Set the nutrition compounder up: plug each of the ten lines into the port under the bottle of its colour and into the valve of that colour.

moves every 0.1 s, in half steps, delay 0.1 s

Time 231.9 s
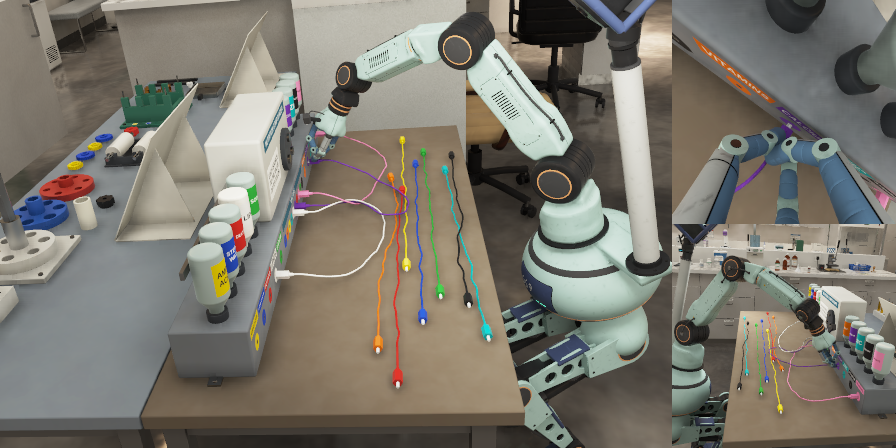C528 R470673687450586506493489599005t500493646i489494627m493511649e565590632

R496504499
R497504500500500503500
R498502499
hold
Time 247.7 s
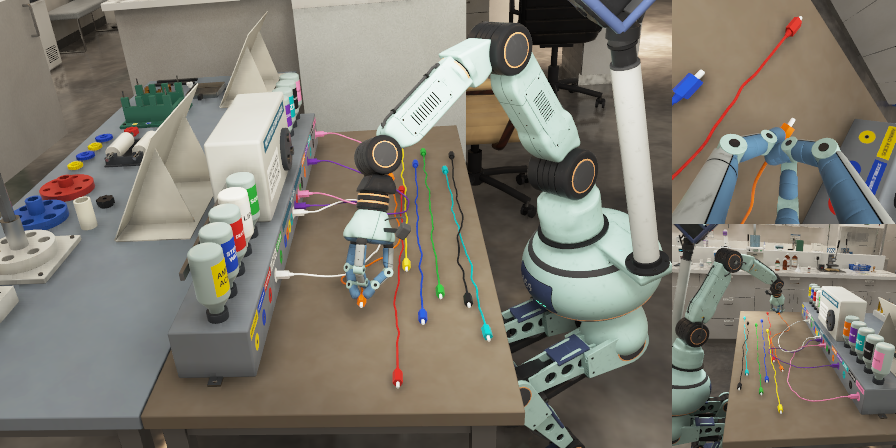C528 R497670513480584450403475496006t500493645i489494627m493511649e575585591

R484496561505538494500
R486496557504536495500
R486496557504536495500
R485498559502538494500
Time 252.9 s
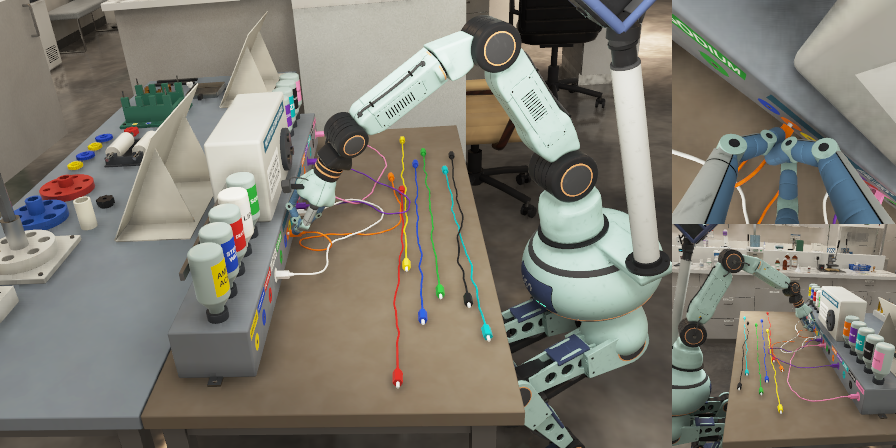C528 R463674585449586507493487599006t500493645i489494627m493511649e572585600

hold
Rt500483499m489506500
Rt500487497m490506499
Rt500486497m490507499
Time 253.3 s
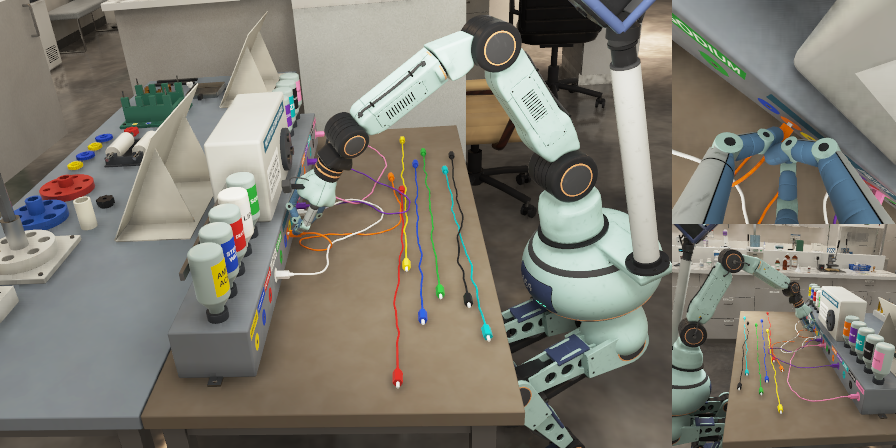C528 R463674585449586507493487599012t500486644i489494627m490512648e572585600

Rt500492500m494502500
Rt500497503m497497500
Rt500500504m499495500
Rm500496499
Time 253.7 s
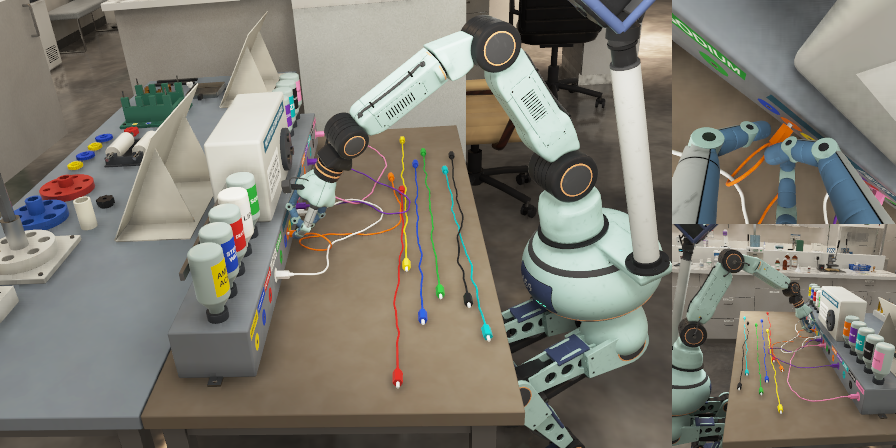C528 R463674585449586507493487599023t500476645i489494627m482514647e572585600

Rt500502501m500497499
Rt500502500
Rt500500501
Rt500499500
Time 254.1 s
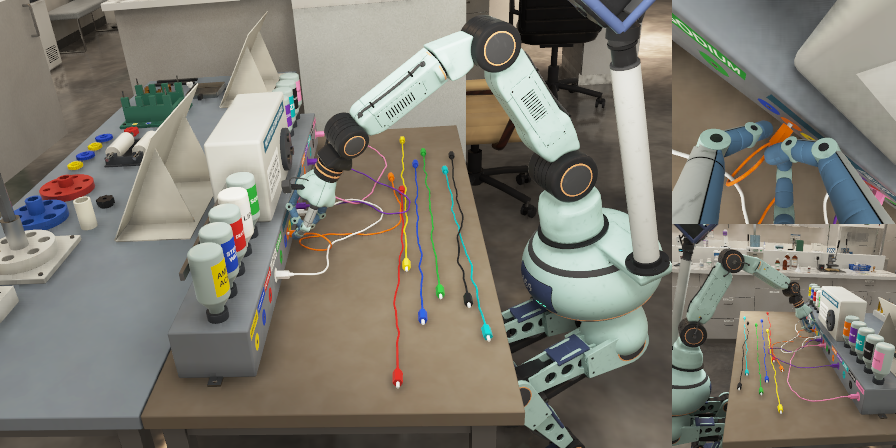C528 R463674585449586507492487599021t500478646i489494627m482511647e572585600

hold
R502498501
R512494501503496500500
R521492499507488498500
R524490498518464496500
R520492500532442494500
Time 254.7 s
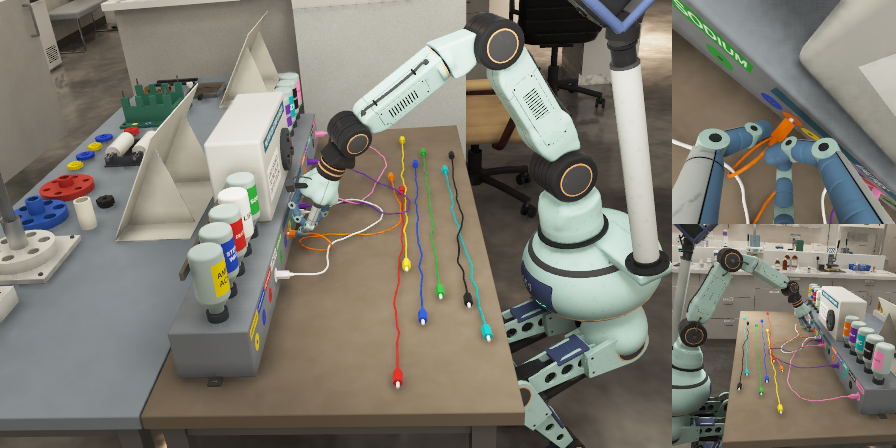C528 R465673585449586507488485598021t500477646i489494627m482511646e574583601

R514492501540426493500
R510496500546416492500
R504498501549412492500
R500500500547412491500
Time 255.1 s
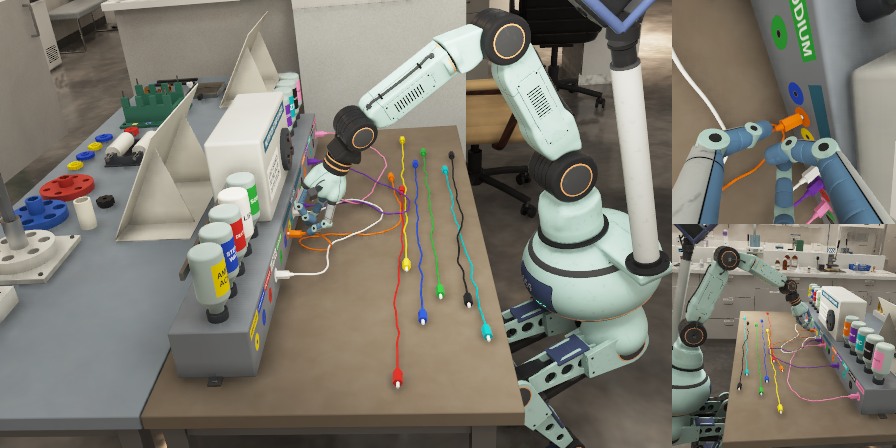C528 R469671585450587505441462572021t500477646i489494627m482511646e577582602

R500500500543420493500
R500500500535436494500
R500500500521462496500
hold
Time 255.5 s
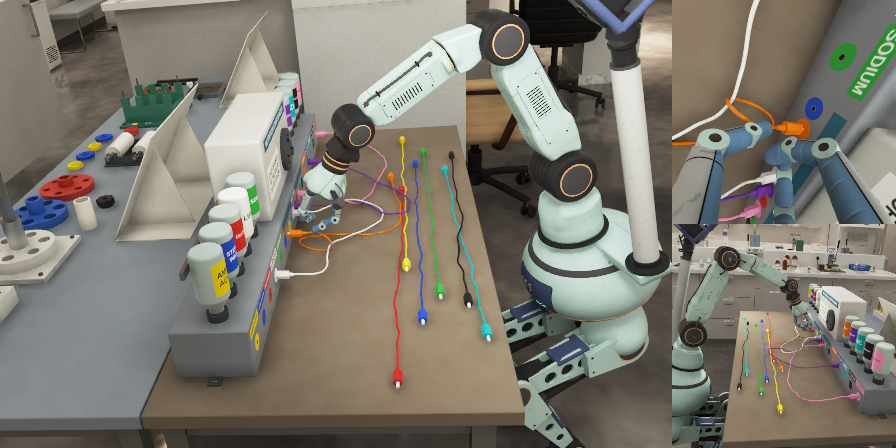C528 R469671585453588504413453514021t500477646i489494627m482511646e576582602

hold
R500500500500500500500
hold
Rt500511502i509506496m503498491
R499500502t500527499i527516481m503498467
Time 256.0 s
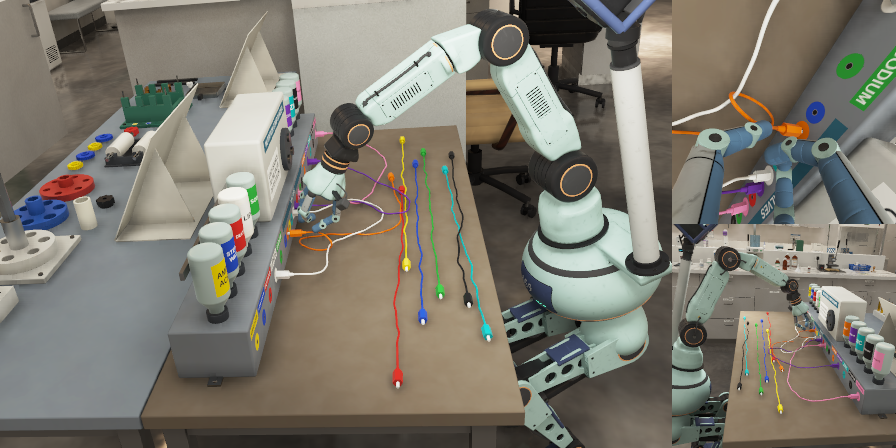C528 R469671585453588504412453507021t500477646i489494627m482511646e576582602

R498502503t500528497m501500465
R498506503t500514497m497502475
R499508502t500501500m496502493
R500508503t500498501m498501497
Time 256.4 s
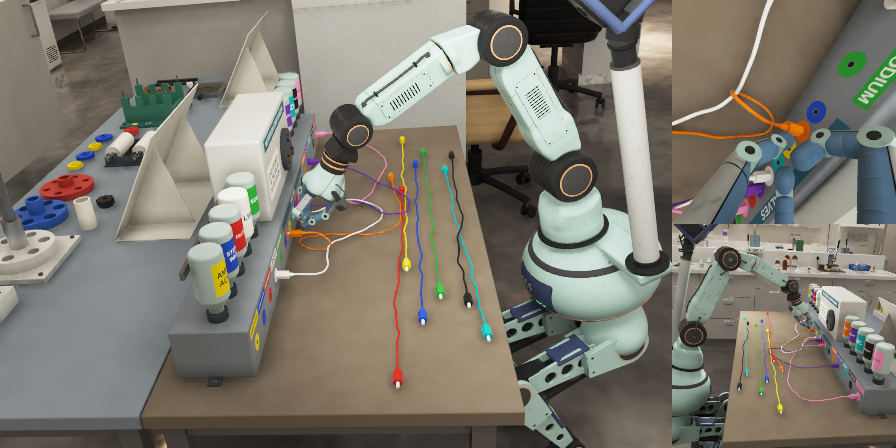C528 R469672585453588504412453507009t500504645i515509608m485509610e575582602

R499508504t500498501
Rt500498501
Rt500499500
R496500499
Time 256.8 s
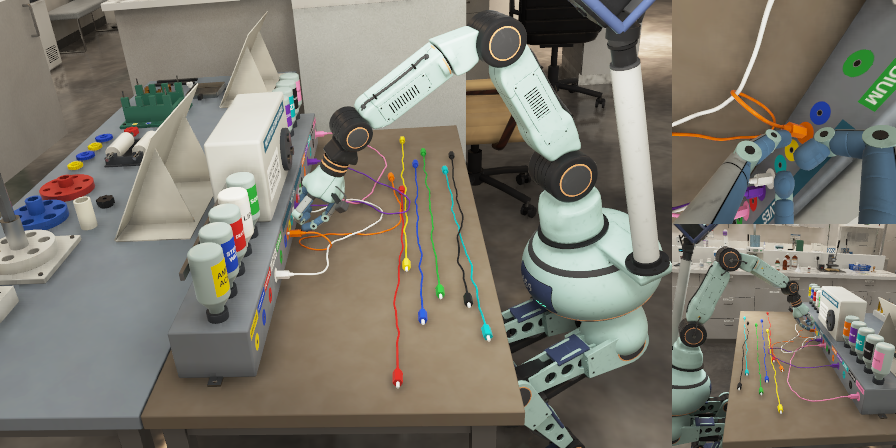C528 R469673586453588504412453507009t500500647i516510608m484509609e575583602

R493500500
R491498498
R493496500
R490496500
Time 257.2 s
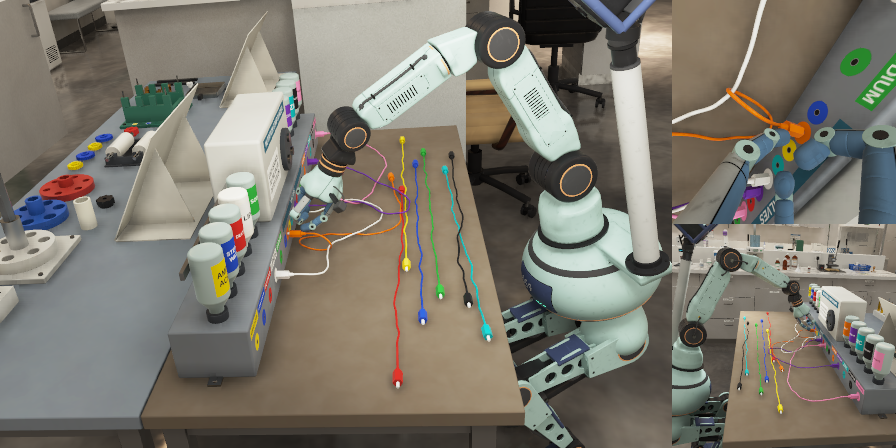C528 R467673586454588504412453507010t500499647i516510608m484509609e574583601

R487496500502500501500
R484494501t500504498
R482492501
R482496501
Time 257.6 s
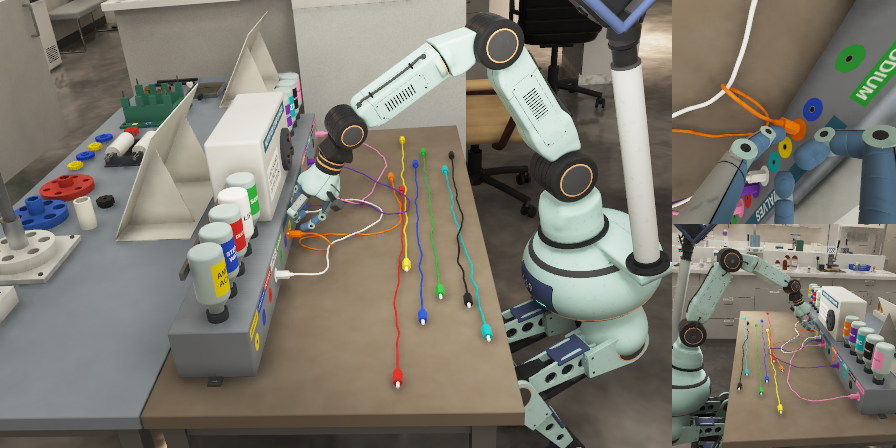C528 R466672586454589504412454507014t500493650i516510608m484509609e573584601

R483500499
R483502499t500510495
R482502501t500513494
R482502501t500515493
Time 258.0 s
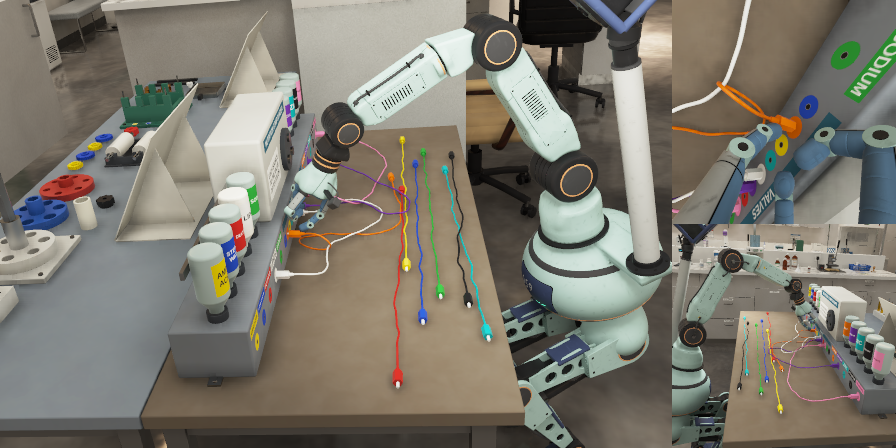C528 R465671586454589504411454507017t500488651i516510608m484509609e572584601

R482502501t500518492
R480502500t500520491
R480504500t500520490
R481502498t500520490
